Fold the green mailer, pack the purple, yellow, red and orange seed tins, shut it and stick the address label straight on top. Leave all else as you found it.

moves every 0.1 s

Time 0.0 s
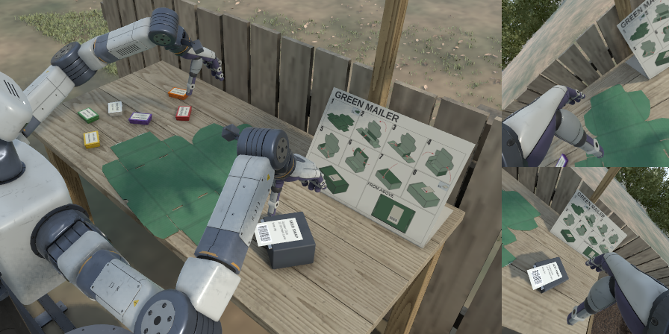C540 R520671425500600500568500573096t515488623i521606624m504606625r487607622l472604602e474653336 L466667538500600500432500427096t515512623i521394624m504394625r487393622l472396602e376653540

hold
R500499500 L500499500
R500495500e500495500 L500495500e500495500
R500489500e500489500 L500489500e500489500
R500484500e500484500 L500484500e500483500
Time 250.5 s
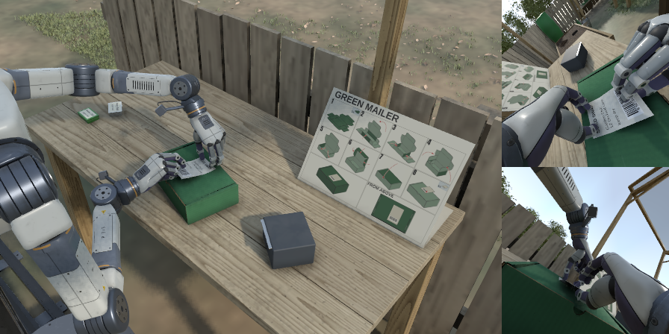C540 R445715501570550551541413529019t516528624i523561625m507561626r490541562l478540557e419724388 L467719517500600500432500574032t520475625i524429625m506429625r490460566l478461560e373673554

R473490473r500500502l500500502 Lt492501500
R480488464t498500500r500500502 Lt492503500
R493488458t499501500r500500502
R502489455t499502500r500500502l500500501e510484455 Lt495503500
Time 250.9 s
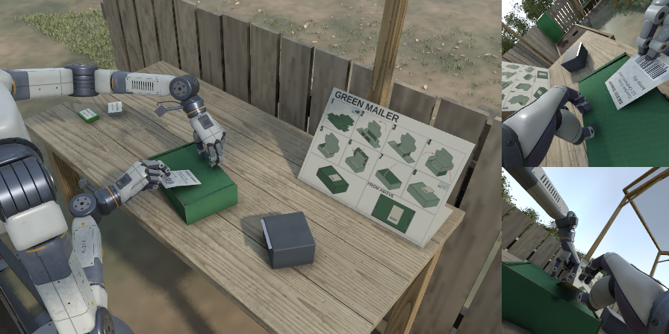C540 R438710485570550551541414530019t514528624i523561625m506561626r490541564l478540558e415722375 L467719517501600500432501573032t515476624i524429625m506428625r490460566l478461560e373673554

R506490457t500502500e514480457
R505494473t500502500r500499501e509486473 Lt496503500
Rt500502501l501499501
Rt501502501 Lt497503500
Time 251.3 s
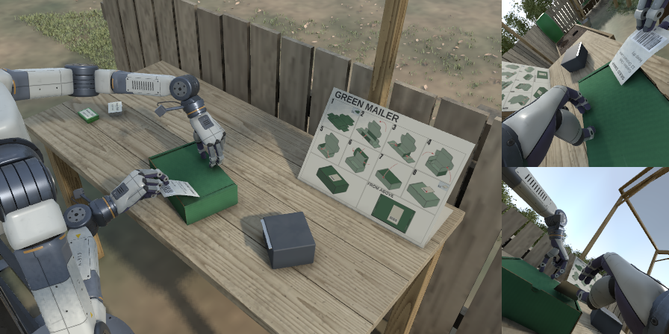C540 R439707475570550551541413529017t514530624i523561625m506561626r490540566l479539559e419716363 L467719517501600500432501573033t514477624i524429625m506429625r490460566l478461560e373673554

Lm501498501
Lt498503500
hold
R502502501
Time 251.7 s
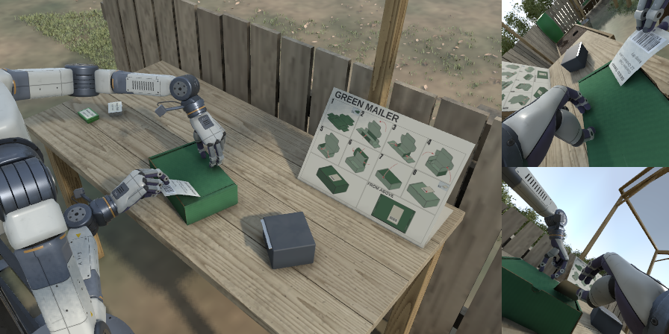C540 R439708475570550551541413529016t515531625i523561625m506561626r490540566l479539560e419716363 L467719517501600500432501573035t513479624i524429625m507429625r490460566l478461560e373673554

R503502502 Lt499501501
Rt500500499 Lt501497500i500501500m499501500
Lt502493499i500504499m499503499r500500498l501499498
R501501501 Lt502489498i500505499m499506499r500500497l501499497
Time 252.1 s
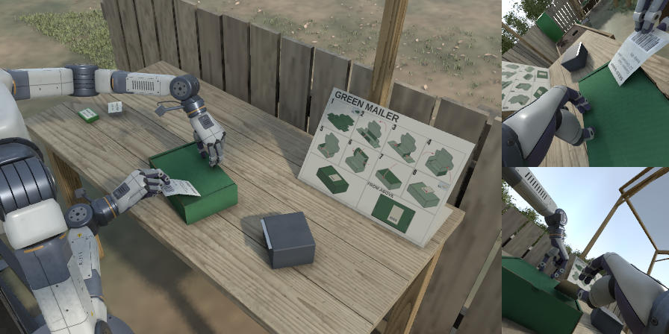C540 R440708475570550551541413529015t515531624i523561625m506561626r490540566l479539560e419716364 L467719518501600500432500573031t514477624i524431625m506430624r490460565l479461559e373673554

Lt502491498m500504499
Lt501494499i500501500m500501500r500500497l501500497
L499506498t501497500i500499501r500500497
L495501494500503501500t501500501i500497501m500498501l500500498
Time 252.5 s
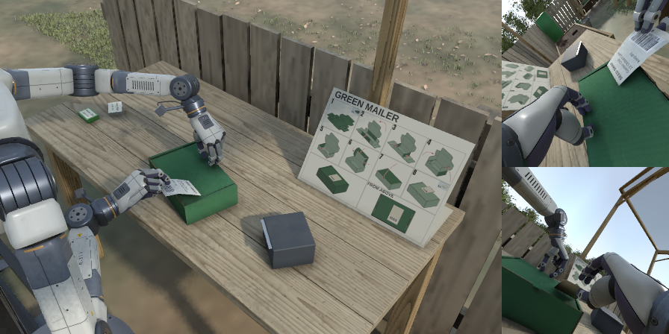C540 R440708476570550551541414529016t515531624i523561625m506561626r490540566l479539560e419716364 L466719518500600500432500574025t514473623i523434624m506433624r490460561l479461555e373673554

L490496488500505501500t501501501m500497501r500499498l500499499
L486492485500505500500r500499499
Rt501500501 L483490485500504500500t500504501i500497501m500497501r500501504l500501503
L481494486499503500500i500498500r500501504l500501503e489497508
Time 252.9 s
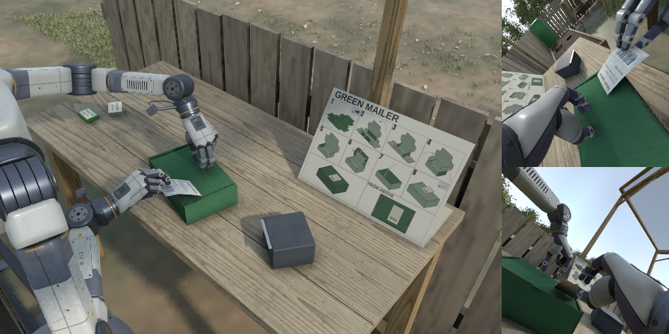C540 R440708476570550551541414529016t515531624i523561625m506561626r490540566l479539560e419716364 L460716511500600501438500578031t515475624i524430626m506429625r490460562l479461556e371673556

L487498492e492497506
Lr500500502l500500502e497499502
hold
R500500500 L500500500l500500502
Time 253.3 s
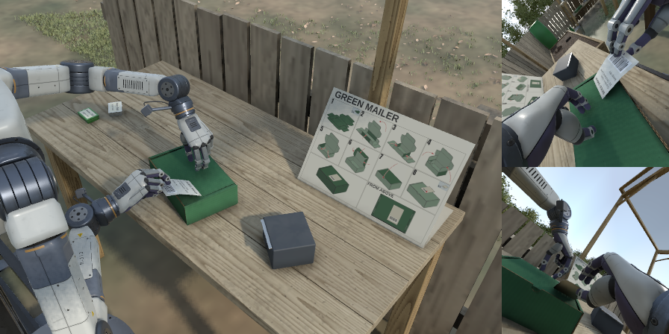C540 R440708476570550551541414530016t516531625i523561625m506561626r490540566l479539560e419716364 L458716510500600500438500579033t515477625i524429625m506429626r490461565l478461559e368672557

Rt499500500 Lr500499501
L497500498
Rt499499499 L494501495
L494505495500499500500
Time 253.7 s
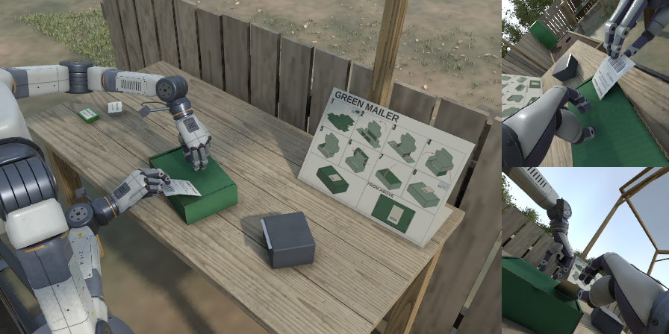C540 R440708476570550551541414530016t515531624i523561625m506561626r490540566l479539560e419716364 L456716509500600500438500578033t515477625i524429625m506429626r490460566l478461560e368672558

L496509497
L498512499
L499512500
L500508500
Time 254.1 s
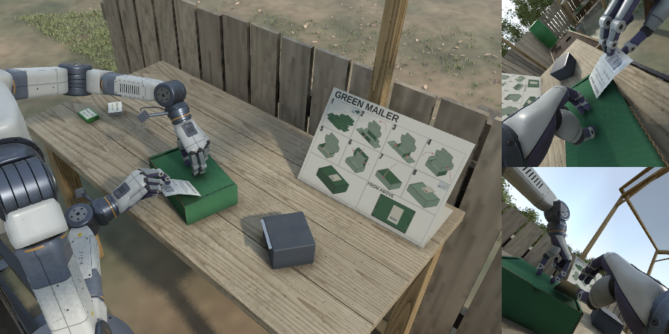C540 R440708476570550551541414529017t515530624i523561625m506561626r490540566l479539560e419716364 L455719508500600500437500578033t515478625i524429625m506429625r490460566l478461560e366674558

Rt500501500
L500507500
R502501501
hold
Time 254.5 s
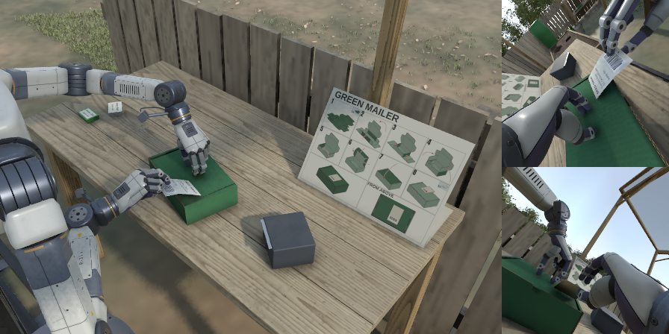C540 R440708476570550551541414529016t515531624i523561625m506561626r490540566l479539560e419716364 L455719508500600500437500578034t515478625i524429625m506429625r490460566l478461560e367674557

Rt500500501
L499503500
L497495499t500500499
L492489495m500499500
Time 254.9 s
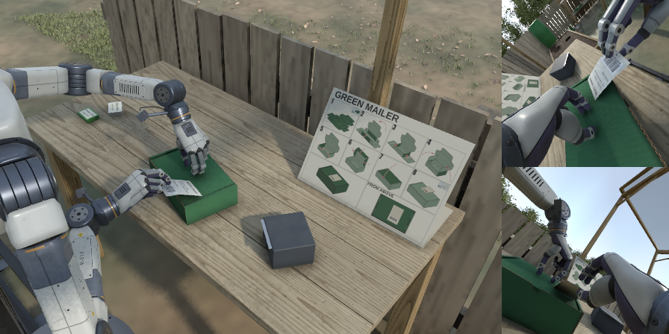C540 R440708476570550551541414530016t515531625i523561625m506561626r490540566l479539560e419716364 L455718508500600500437500578034t515477624i524429625m506429625r490460566l478461560e366674558

L485490489
L482498488
L487507492t500500501
L494511497
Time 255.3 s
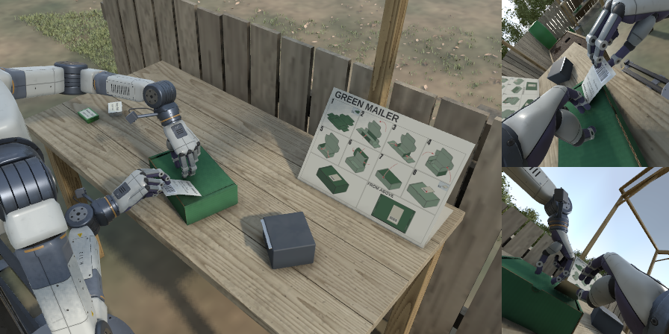C540 R440708476570550551541414529016t515531625i523561625m506561626r490540566l479539560e419716364 L448718504500600500437500578034t515478624i524429625m506428625r490460566l478461560e363674559

Rt500500499 L499513499
R500500500 L500510500
hold
hold
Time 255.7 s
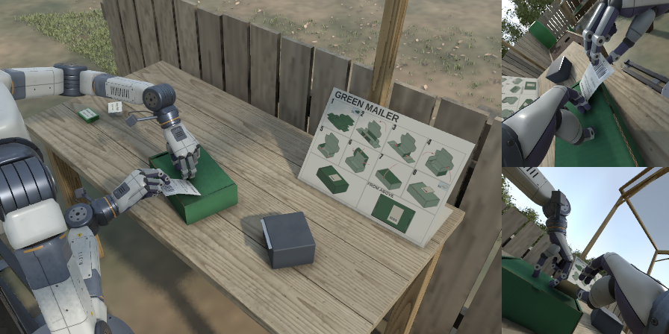C540 R440708476570550551541413529016t515531624i523561625m506561626r490540566l479539560e419716364 L448720504500600500437500578035t514478625i524429625m506428625r490460566l478461560e362675559

hold
Lt501499500m500500501
hold
L500506500t501498500
L500496501
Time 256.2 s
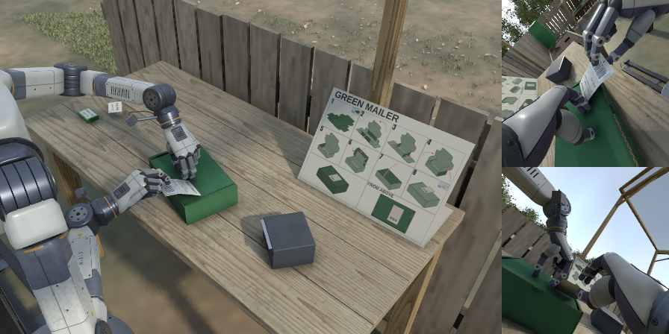C540 R440708476570550551541414529016t515531624i523561625m506561626r490540566l479539560e419716364 L448720504500600500438500578035t515479625i524429625m506429625r490460566l478461560e362675559

R501500501 L500483503e500489505
R501499501t501500501 L500472515t500499500
R501498500 L499471530t500501500
R501496501 L498476544
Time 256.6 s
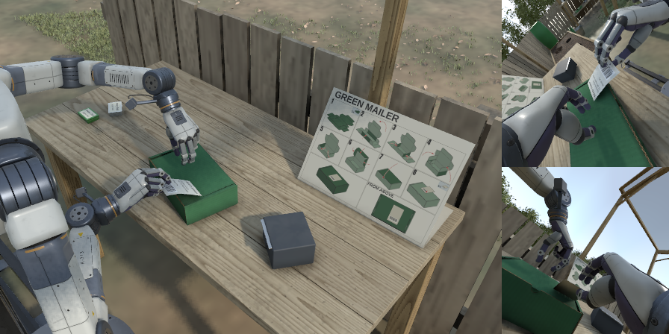C540 R440707476570550551541414529016t516531625i523561625m506561626r490540566l479539560e419717364 L448709512500600500437500578033t515477625i524429625m506428626r490460566l478461560e361670562

R503495502 L498481552
R504494503 L498484554
R504493502t499500500 L498485553
R503493502 L498490535
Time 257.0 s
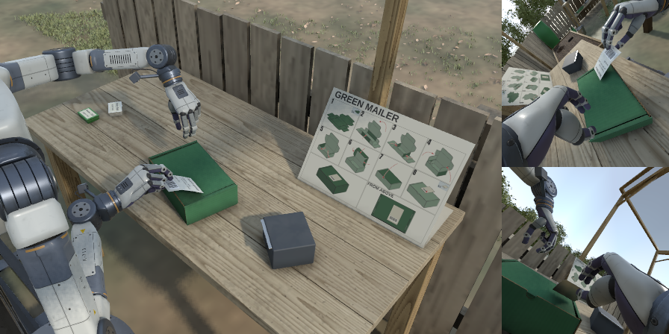C540 R442705477570550551541414530016t515531625i523561625m506561626r490540566l479539560e420717365 L448702535500600499437501578034t515478625i524429625m506428626r490460566l478461560e355666566

R503493502 L499496514
R502495501t500500499
hold
hold
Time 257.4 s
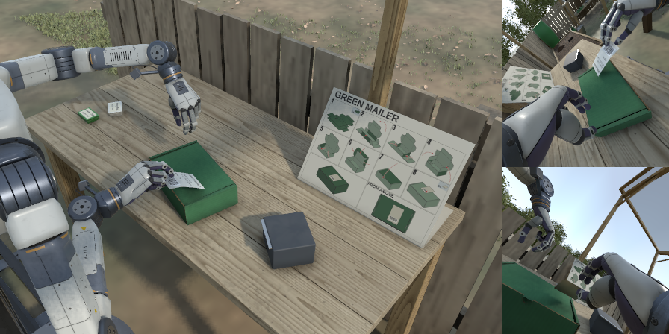C540 R442703477570550551541414530016t515531624i523561625m506561626r490540566l479539560e420717366 L447702536500600500438500578034t515478625i524429625m506428626r490460566l478461560e355665566

hold
hold
hold
hold
R499500499
